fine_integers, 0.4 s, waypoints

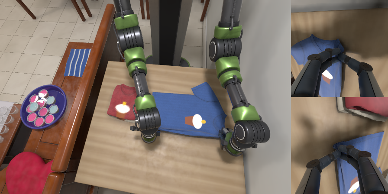R 619 17 795, -35 -3 -93, -93 -5 36, 0, tips 0 -5 141, 12 6 144, -12 6 144. L 601 353 797, -36 -2 -93, 93 2 -36, 0, tips 0 5 141, 12 -6 144, -12 -6 144. Camera 754 80 1559, -35 -15 -92, -20 98 -9
61874,1689,79500,20709,-19605,-3524,0,0,-495,14084,1151,593,14386,-1152,621,14389,60090,35299,79657,-20036,-20538,3925,0,0,486,14074,1151,-650,14405,-1152,-600,14379

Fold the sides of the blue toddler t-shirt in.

63533,1750,78838,20726,-19626,-3504,0,0,1272,13058,1151,-801,13639,-1151,-978,13586,61720,35341,78928,-20046,-20549,3898,1,0,-1218,13067,1151,922,13604,-1151,897,13649
